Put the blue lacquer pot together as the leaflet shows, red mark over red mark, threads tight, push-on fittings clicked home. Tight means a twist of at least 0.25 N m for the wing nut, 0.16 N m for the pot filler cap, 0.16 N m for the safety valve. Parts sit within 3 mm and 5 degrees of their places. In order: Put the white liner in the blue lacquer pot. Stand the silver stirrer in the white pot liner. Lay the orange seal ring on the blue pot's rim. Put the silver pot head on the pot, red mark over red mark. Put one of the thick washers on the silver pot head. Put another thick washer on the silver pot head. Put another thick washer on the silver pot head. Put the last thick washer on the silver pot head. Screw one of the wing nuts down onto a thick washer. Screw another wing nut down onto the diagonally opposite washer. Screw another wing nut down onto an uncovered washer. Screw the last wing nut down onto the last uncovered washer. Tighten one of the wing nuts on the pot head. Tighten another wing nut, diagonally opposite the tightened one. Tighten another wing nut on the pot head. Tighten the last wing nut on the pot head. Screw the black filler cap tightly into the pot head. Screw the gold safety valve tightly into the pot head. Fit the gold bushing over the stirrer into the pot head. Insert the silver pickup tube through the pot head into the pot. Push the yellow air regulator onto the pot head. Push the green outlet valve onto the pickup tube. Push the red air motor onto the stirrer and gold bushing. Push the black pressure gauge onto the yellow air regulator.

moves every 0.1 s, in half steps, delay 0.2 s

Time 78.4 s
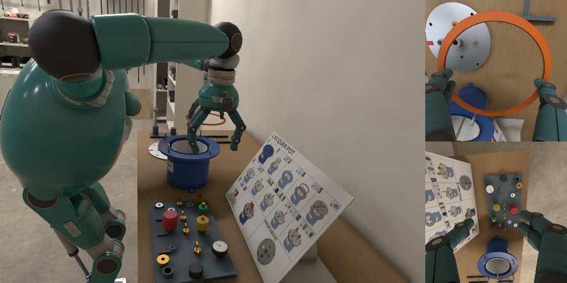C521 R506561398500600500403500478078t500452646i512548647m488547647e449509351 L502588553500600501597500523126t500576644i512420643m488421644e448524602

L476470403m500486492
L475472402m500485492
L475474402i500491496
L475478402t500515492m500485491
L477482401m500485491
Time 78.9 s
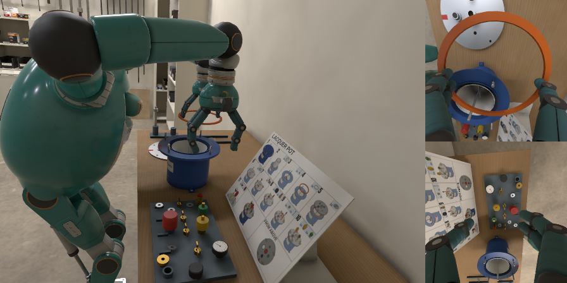C521 R506561398500600500403500478078t500452646i512548647m488547647e449509351 L495580526500600501597500523126t500576644i512420643m488421644e460519589

L476486399
L476500403m500484491
L478518413i500491495
L487538447m500484490
L495552480
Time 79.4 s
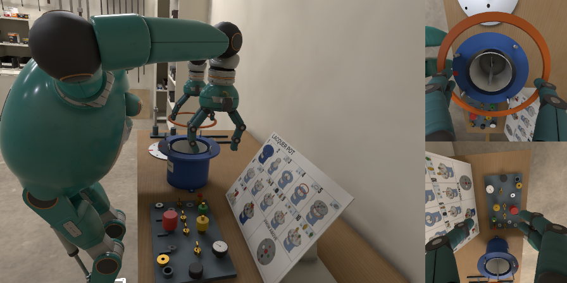C521 R506561398500600500403500478078t500452646i512548647m488547647e449509351 L488577499500600501597500523126t500576644i512420643m488420643e471518569

L499554498t500516492m500484490
L500544500i500491495e504520498
L500526500m500483490e502508499
L500508500
Lt500517491
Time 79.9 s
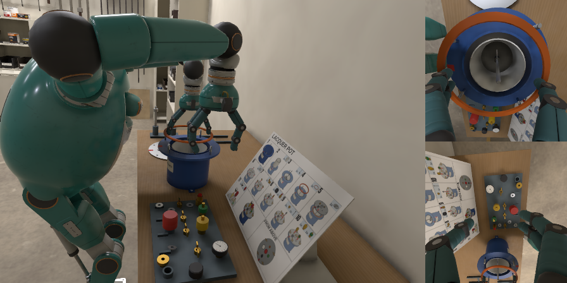C521 R506561398500600500403500478078t500452646i512548647m488547647e449509351 L487590494500600501597500523126t500576644i512419643m488420643e474523567

Li500491495
L500500500
L500502500
L502510499m500483490
L504518500t500518491
L507526501t500518490m500482489
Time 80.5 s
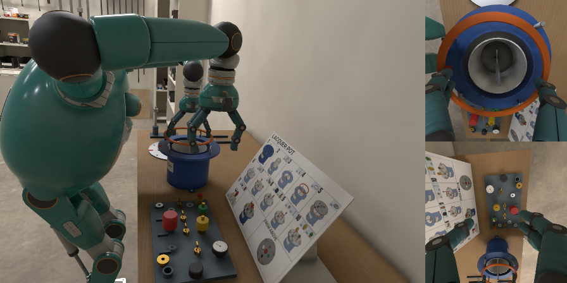C521 R506561398500600500403500478078t500452646i512548647m488547647e449509351 L487590494500600501597500523126t500575644i512419643m488420643e474524567

L509528500
L506526499
L502520499t500519490
L500516500t500519490
L500512500i500490495
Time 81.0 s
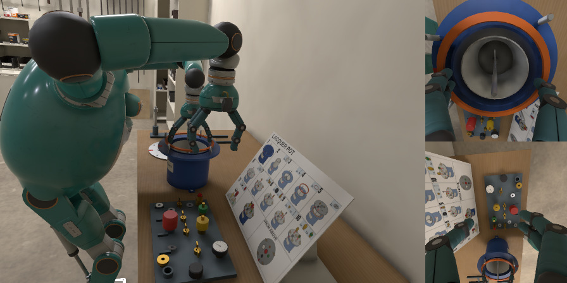C521 R506561398500600500403500478078t500452646i512548647m488547647e449509351 L489597495500600501597500523126t500576644i512419643m488420643e474528566

L500506500m500481489
L500502500t500520489
hold
L500502500501500502500t500508498i500501501m500494498
Lt500501501i500506503m500504502
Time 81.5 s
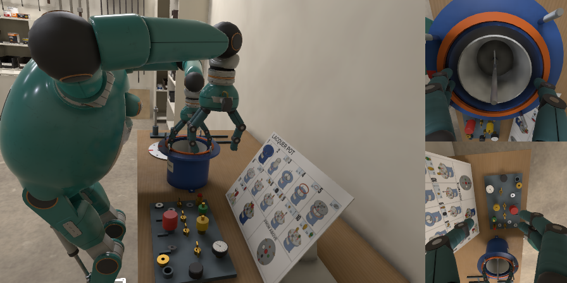C521 R506561398500600500403500478078t500452646i512548647m488547647e449509351 L489599494500600501597499523126t500576644i512419643m488420644e474529566

Lt500498501i500507503m500507502
Lt500496500i500508502m500507502
Lt500497501i500503501m500505502
Lt500493503i500505502m500507503
Lt500489504i500507503m500511504
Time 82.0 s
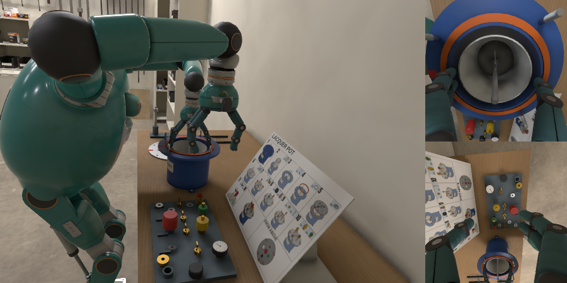C521 R506561398500600500403500478078t500452646i512548647m488547647e449509351 L489599494500600501597500523126t500575645i512427646m488425645e474529566

Lt500489504
Lt500489503m500509503
Li500503501m500504501
hold
Lm500502500
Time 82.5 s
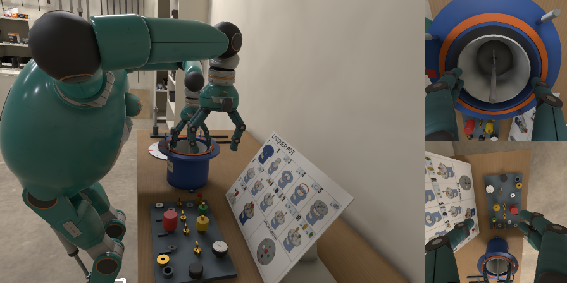C521 R506561398500600500403500478078t500452646i512548647m488547647e449509351 L489599494501600501597499523119t500571647i512433649m488435649e474529566

Lt500492502i500502501
R499500503 L496500502t500504498i500495497m500492497
R499500507 L496494502t500505497i500494497
R499500507 Lt500505497
Lt500502499
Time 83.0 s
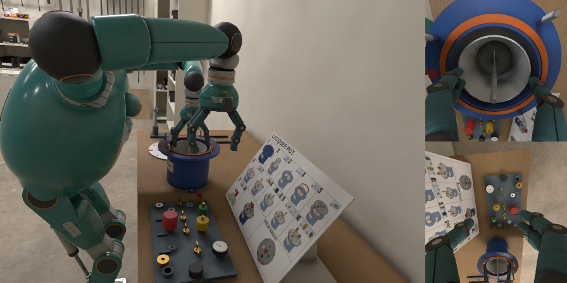C521 R506561399500600500403500478078t500452646i512548647m488547647e449509351 L489598495500600501597499523121t500571646i512432648m488432648e474528566

hold
R499502507 L500492500500500500500
R498504521 L501474497t500499500
R496508544t500492500i500507500m500507500 L501448497
R492512570t500484500i500515500m500516500 L500420500
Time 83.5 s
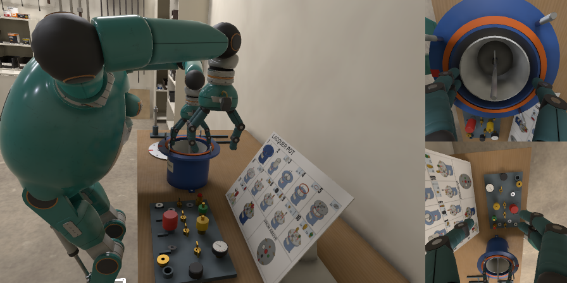C521 R506562401500600500403500478078t500452646i512548647m488547647e450510352 L489595494500600501597500523126t500573645i512429647m488429647e474527566

R491514586500498500500t500477499i500519500m500519500 L496406511t500492500i500508500m500507500
R490516593t500484500i500517500m500518500 L490412531500502500500t500487500i500512500m500512500
R490518593t500490500i500511500 L481438555501506502500i500512500m500511500
R489520591502498499500t500495500 L473478576501512502500t500492500i500511500m500511500
R490524588t500498500i500502500e571522549 L470514588500516500500t500495500i500511500m500511500
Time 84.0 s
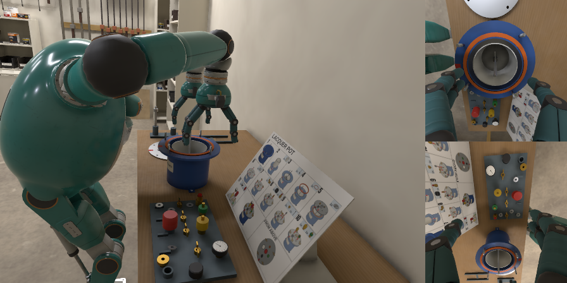C521 R503566423500600499403500477124t500429646i512570647m488571647e468516359 L487574501500600501598500521103t500561645i512440647m488440647e470516573

R490528588e570520556 L471536590500520500500t500495500i500512500m500511500
R491530577 L471548586500520500500t500495500i500511500m500511500
R493532556501498502500 L471554581500520500500t500493500i500512500m500511500
R495526533 L472558579500520500500t500492500i500512500m500511500e439522568
R499514512 L473562576501520502500t500491500i500505500m500511500
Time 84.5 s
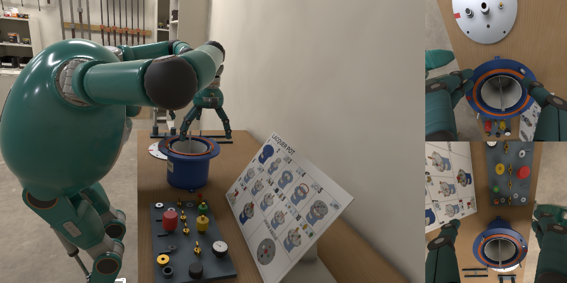C521 R501573445500600500403500475126t500427646i512572647m488572647e485523372 L479583524500600501600500504080t500553646i512456647m488455647e456521595

L473564576501520502500t500491500i500505500m500505500
L472566574500520500500t500491500i500504500m500504500
L474568573500518500500t500491500
L475570571500518500500t500498500i500503500m500504500
L477570570500516500500t500498500i500501500m500501500
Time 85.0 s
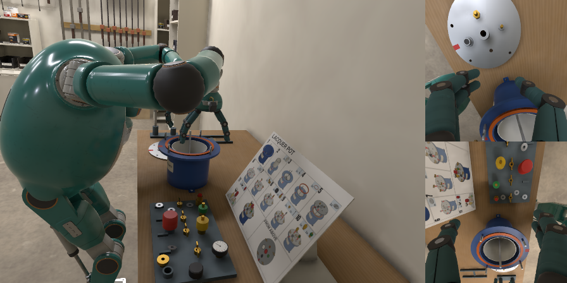C521 R501575446500600500403500475126t500427646i512572647m488572647e486524373 L471601545500600500599500485057t500539646i512465647m488465647e437528610

L478572567500516500500t500498500i500502500m500502500
L480570557500512500500t500493499i500505499m500504499e456510518
L486560542500508500500t500497500i500500499m500499500
R500500500 L492542526t500499500i500498500
L496522511
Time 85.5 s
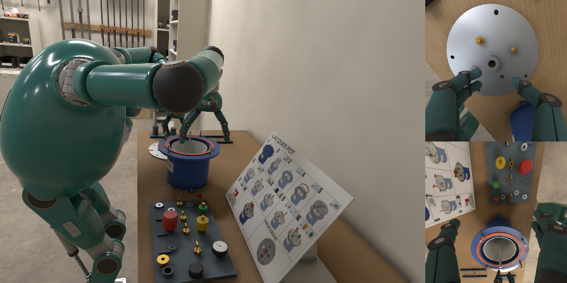C521 R501575446500600500403500475126t500427646i512572647m488572647e486523373 L466620561500600500596500472048t500534645i512469646m488468647e424532616

Lm500499500
hold
L500498500
L500504500
L500512500
L500524500499500498500
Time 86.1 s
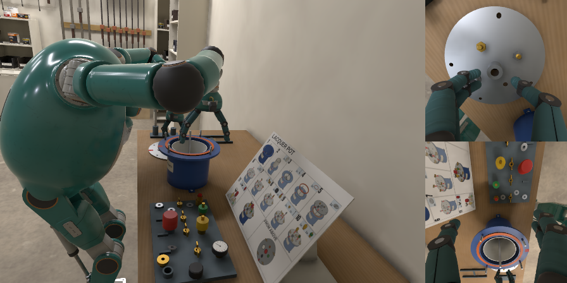C521 R501575446500600500403500475126t500427646i512572647m488572647e486524373 L465623563500600500596500472051t500535645i512466647m488466647e423533616

L501538502
L501542502
L500532500
L499520498
L500508500
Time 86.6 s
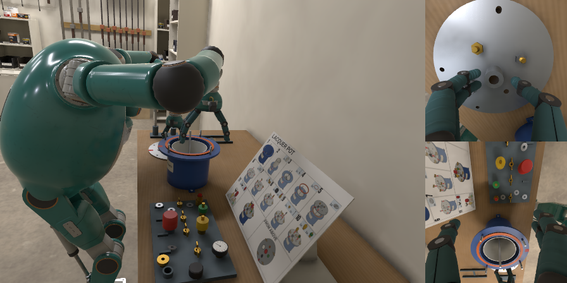C521 R501575446500600500403500475126t500427646i512572647m488572647e486524373 L465631563500600500596500472051t500535645i512466647m488466647e425539616

hold
Lt500497500i500503500m500504500
Lt500495500i500505500m500505500
Li500505500m500505500
Lt500495500i500505500m500506500
Lt500495500i500505500m500506500
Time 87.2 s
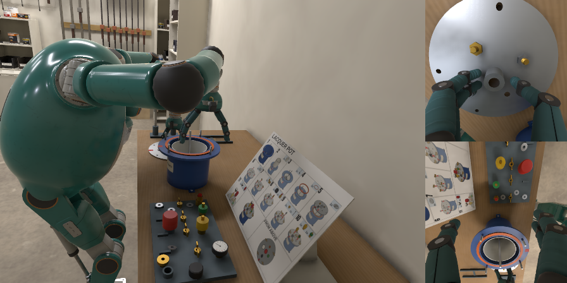C521 R501575446500600500403500475126t500427646i512572647m488572647e486524373 L465632563501600500596499472045t500532645i512469647m488469647e425539616

Lt500495500i500505500m500506500
Lt500495500i500505500m500506500
Lt500495500i500505500m500506500
Lt500495500i500505500m500503500
Lt500495500i500501500m500500499
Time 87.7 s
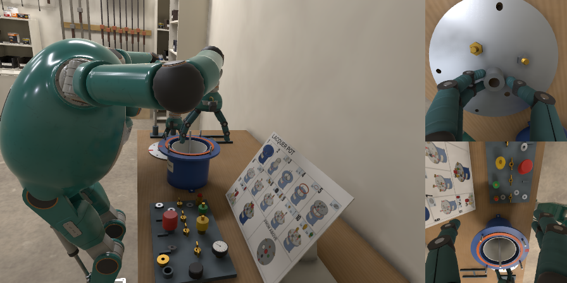C521 R501575446500600500403500475126t500427646i512572647m488572647e486524373 L465632563500600500596499472031t500524645i512475647m488477647e425539616

Lt500499500i500501500m500503499
Lt500488495i500511496m500512496
Lt500475488i500522492m500523492
Lt500466480i500530487m500531486
Lt500467481i500528488m500529487
Li500528488m500529487
Lt500468482
hold
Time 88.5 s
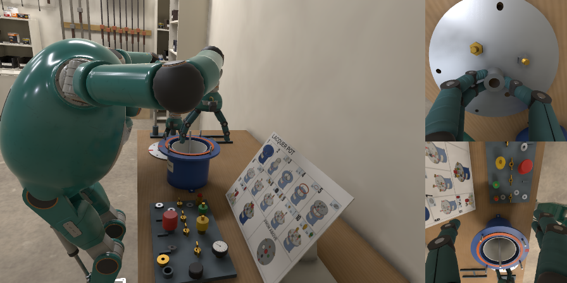C521 R501575446500600500403500475126t500427646i512572647m488572647e486524373 L465633563500600500596500473022t500519644i512479646m488480646e425539616

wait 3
L502498499
hold
hold
L500482500
L500466500
L502440499
L500412496
L501396493e485440500
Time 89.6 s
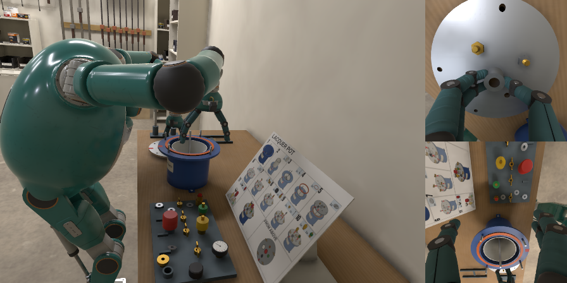C521 R501575446500600500403500475126t500427646i512572647m488572647e486524373 L465627563500600500596500472022t500519644i512479646m488480646e423536616

L502392490
L505390487
L506390480
L509394472
L510398465503502501500
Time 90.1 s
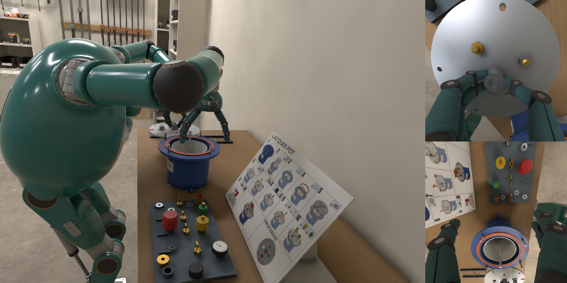C521 R501575446500600500403500475126t500427646i512572647m488572647e486523373 L466599560501600500596499472022t500519644i512479646m488480646e420522616

L515402456
L517406446500502500500e548468476
L521414435e561466465
L524422427500502500500e571470459
L527434420500502500500e578472449
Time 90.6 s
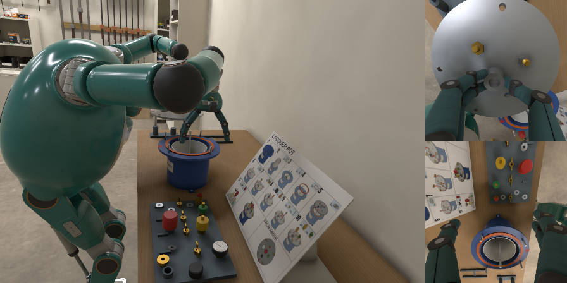C521 R501575446500600500403500475126t500427646i512572647m488572647e486524373 L470574547501600500596499471022t500519644i512479646m488480646e431514610

L526446413500502500500e582476438
L530458407500502500500e582478430
L530470403500504500500e579480422
L531484400500504500500e573484418
L529498401e567492415
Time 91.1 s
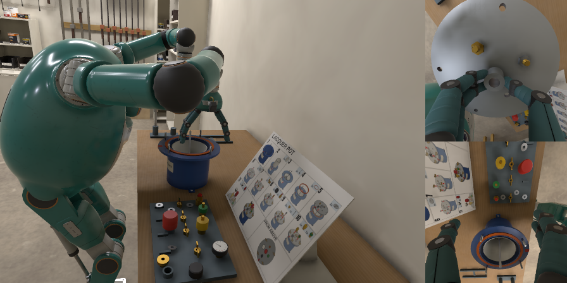C521 R501575446500600500403500475126t500427646i512572647m488572647e486524373 L478562522501600501595500468022t500519644i512479646m488481646e453508592

L530510403499502498500e560504415
L528524408499504498500e553512419
L522540428e541520435
L517546450e528520454
L508540474498500501500e516522477
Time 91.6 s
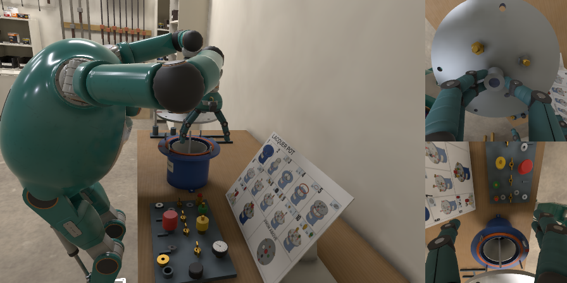C521 R501575446500600500403500475126t500427646i512572647m488572647e486524373 L486568498501600501594500466022t500519644i512479646m488480646e469510570

L501526493e506512493
L498510501
hold
hold
hold
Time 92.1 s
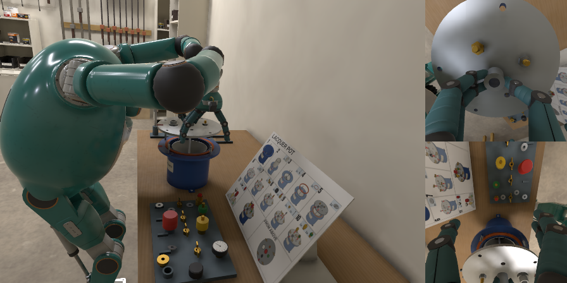C521 R501575446500600500403500475126t500427646i512572647m488572647e486524373 L487575494500600500594500466022t500519644i512479646m488481646e471514567

L500498500
L503502501501496502500
L504510500503494503500
L507516501503494501500i500529487m500528488
L504522500501496502500
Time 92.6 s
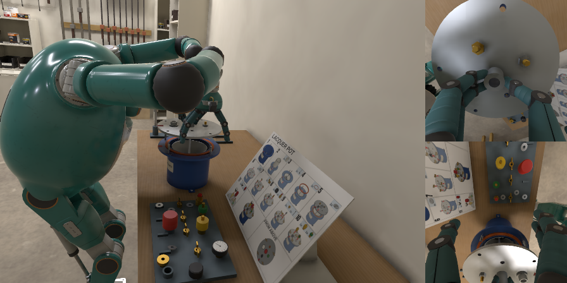C521 R501575446500600500403500475126t500427646i512572647m488572647e486524373 L488577494499600501595501468022t500519644i512479646m488481646e472515567

L500524500
L498522501
L497516499
L499512498
L500508500
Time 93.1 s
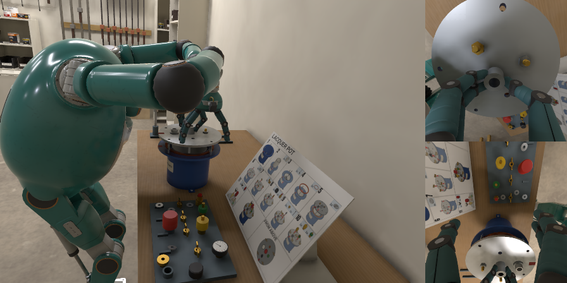C521 R501575446500600500403500475126t500427646i512572647m488572647e486524373 L488585495499600501595502470022t500519644i512479646m488481647e473519566

L500504500
L500502500
hold
hold
hold
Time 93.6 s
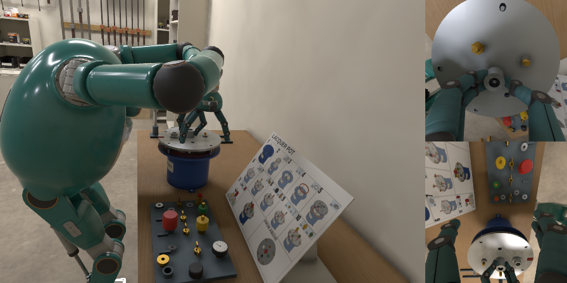C521 R501575446500600500403500475126t500427646i512572647m488572647e486524373 L488588495498600501595502470022t500519644i512479646m488481647e473521566

Rt500508500i500492500m500492500 L498500501
Rt500511500i500488500m500489500 L498510501
Rt500511499i500489499m500489499 L498516501
Rt500508499i500490499m500490499 L499516498
Rt500506500i500489500m500489500 L500514500
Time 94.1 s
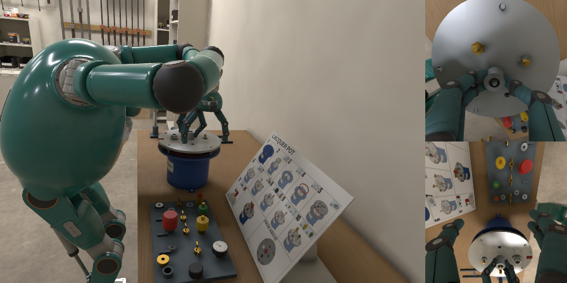C521 R501575446500600500403500475107t500437646i512561647m488561647e486524373 L488591495499600501595502470022t500519644i512479646m488481647e474523566

Rt500505500i500488500m500488500 L500514500t500475488i500522491m500521491
Rt500506500i500487500m500488500 Lt500491497i500508498m500508498
Rt500507500i500488500m500488500 L497502499t500501500i500499500m500499500
Rt500508500i500488500m500488500 Lt500502500i500498500m500498500
Rt500509500i500488500m500488500 Lt500503500i500497500m500497500
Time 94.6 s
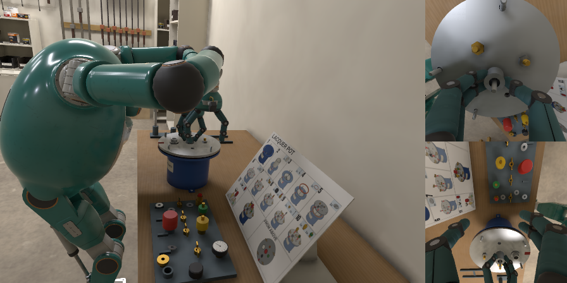C521 R501575446500600500403500475081t500446646i512544646m488545647e486524373 L488594495499600501595502470025t500521645i512478647m488480647e474524566

Rt500509500i500488500m500488500 Lt500503500i500496500m500496500
Rt500509500i500488500m500488500 L500502500t500513501i500488500m500486500
Rt500509500i500488500m500488500 Lm500489500
Rt500511500i500489500m500489500 Li500493500
Rt500512500i500495500m500495500
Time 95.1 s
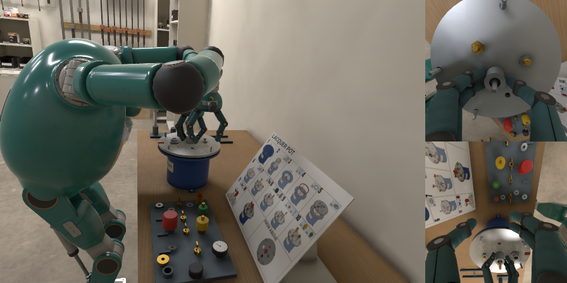C521 R501575446500600500403500475050t500459646i512527647m488527647e486524373 L488594494498600501595502469046t500532646i512468647m488469647e474525566

Rt500512500i500496500m500496500 L500498500t500501500
Rt500513500 L500490500
Rt500502499i500496499m500496499 L500478500
Rt500505498i500494499m500494499 L500460500
Rt500502499i500499500m500499500 L501444502
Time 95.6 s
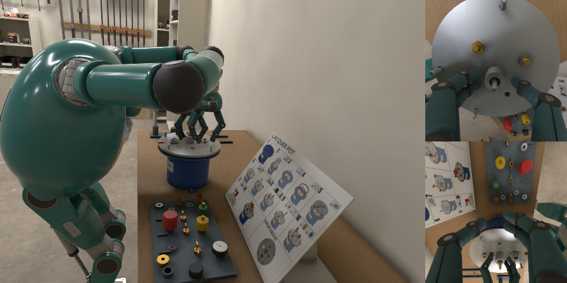C521 R501575446500600500403500475027t500476646i512520647m488520647e486524373 L488592494498600501595502470052t500535646i512466647m488466647e474523566

Rt500507499i500498500m500498500 L501436502
Rt500510498i500496499m500496499 L500440500
Rt500499501i500502500m500502500 L499454498
Rt500498501 L500470500
Ri500504501m500504501 L500486500
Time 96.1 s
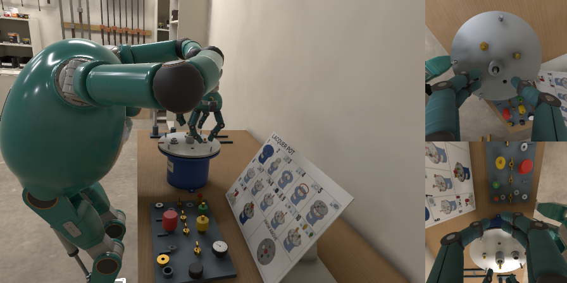C521 R501575446500600500403500475015t500483644i512515646m488515646e486524373 L488577494499600501595502469052t500535646i512466647m488466647e472516566

hold
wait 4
L500502500
hold
hold
hold
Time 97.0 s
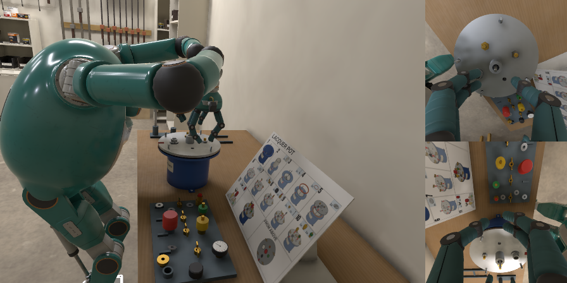C521 R501575446500600500403500475022t500480645i512519647m488519647e486524373 L488576494498600501595502469052t500535646i512466647m488466647e472515566

B496501500
B485505502
B470510503
B457514504
B450516505
B451516505
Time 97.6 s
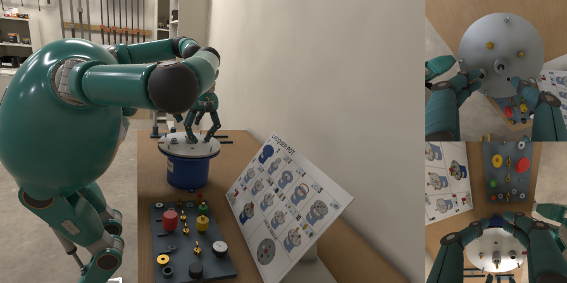C521 R493575448499600500403499474022t500479645i512519647m488519647e475524375 L480576496498600501595502470052t500535646i512466647m488466647e459515568

B458514505
B471510503
L505502502500498500500 B487505502
hold
hold
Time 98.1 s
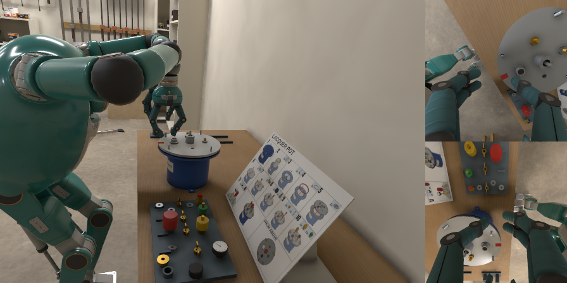C521 R468575451500600500404500473022t500480645i512519647m488519647e456524378 L455575499499600501596501472052t500535646i512466647m488466647e438515571

hold
hold
hold
hold
hold
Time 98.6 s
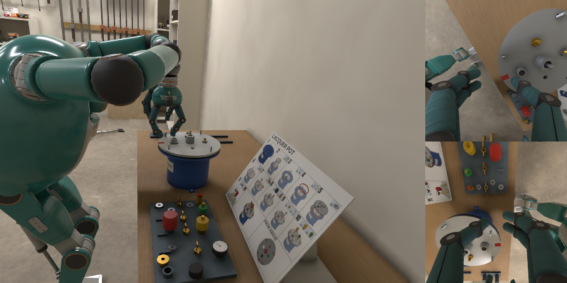C521 R470575451500600500404500473022t500480645i512519647m488519647e457524378 L456575500499600501596501472052t500535646i512466647m488466647e438515571

R498524492 L496500524
R496552482t500502500i500498500m500498500 L488498550500498500500
R495576476i500498499m500497499 L483496574500494500500
R496592471i500498500m500498500 L482496590500492500500t500495500i500505500m500505500
R494600468t500503499i500497499m500497499 L481498599500490500500
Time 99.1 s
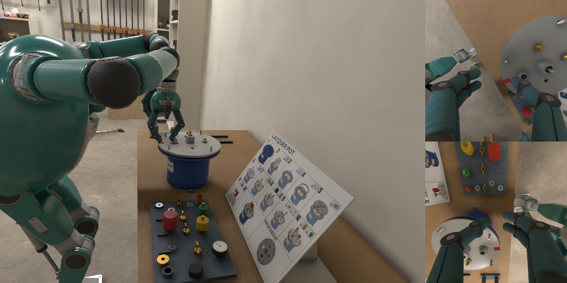C521 R469582449500600500404500473021t500480645i512518647m488518647e455527375 L454575507499600501596501474052t500535646i512466647m488466647e434515580

R496600467t500499500i500501500m500501500 L479498600500486500500t500495500i500505500m500506500
R495600469t500503499i500498499m500497499 L479498598500486500500t500495500i500505500m500506500
R496598473t500507498i500495499m500495499e488530488 L479498598500486500500t500496499i500503499m500503499e422494571
R497584479t500510497i500493498m500492498 L479498600501486502500t500486496i500511497m500511497e417492564
R499562487t500497501i500502501m500502501 L479498600501484502500t500496499i500503499m500504499
